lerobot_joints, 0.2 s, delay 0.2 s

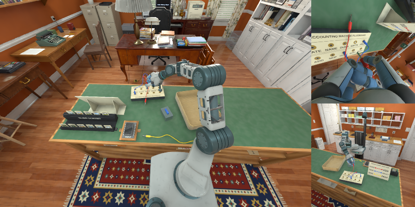R joints 33 -49 35 87 -35 21 -22, 675 243 197, 29 65 -70, 34 61 71, 0, tips 0 20 130, 13 0 161, 0 -19 96, -13 0 160. Torso joints 581. Base. Head 1 51. Camera 16 165 753, 63 2 -77, 2 -100 0
{"j1.pos": 32.6, "j2.pos": -49.0, "j3.pos": 34.5, "j4.pos": 87.1, "j5.pos": -35.4, "j6.pos": 20.6, "j7.pos": -22.0, "grip.pos": 0, "thumb_x.pos": 0.0, "thumb_y.pos": 20.3, "thumb_z.pos": 130.2, "index_x.pos": 13.4, "index_y.pos": 0.0, "index_z.pos": 160.6, "middle_x.pos": 0.0, "middle_y.pos": -18.8, "middle_z.pos": 95.9, "ring_x.pos": -12.9, "ring_y.pos": 0.0, "ring_z.pos": 160.4, "t1.pos": 580.8, "forward.pos": 0.0, "left.pos": 0.0, "turn_left.pos": 0.0, "pan.pos": 1.4, "tilt.pos": 50.8}

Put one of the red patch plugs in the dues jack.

{"j1.pos": 27.7, "j2.pos": -42.0, "j3.pos": 49.1, "j4.pos": 77.9, "j5.pos": -35.5, "j6.pos": 16.5, "j7.pos": -26.2, "grip.pos": 0, "thumb_x.pos": 0.0, "thumb_y.pos": 25.7, "thumb_z.pos": 124.9, "index_x.pos": -3.8, "index_y.pos": 0.0, "index_z.pos": 152.0, "middle_x.pos": 0.0, "middle_y.pos": -23.3, "middle_z.pos": 97.1, "ring_x.pos": 3.4, "ring_y.pos": 0.0, "ring_z.pos": 151.8, "t1.pos": 580.9, "forward.pos": 0.0, "left.pos": 0.0, "turn_left.pos": 0.0, "pan.pos": 1.3, "tilt.pos": 50.8}
